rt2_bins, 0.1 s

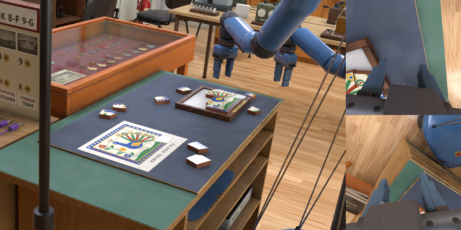R 390 -217 75, 0 0 -100, -90 44 0, 55. L 569 -52 76, 0 -1 -100, -13 -99 1, 56. Base. Camera -668 1574 687, 63 -69 -37, -71 -70 10

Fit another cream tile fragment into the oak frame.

0 128 128 128 128 128 128 107 129 150 128 128 128 99 103 128 128 128
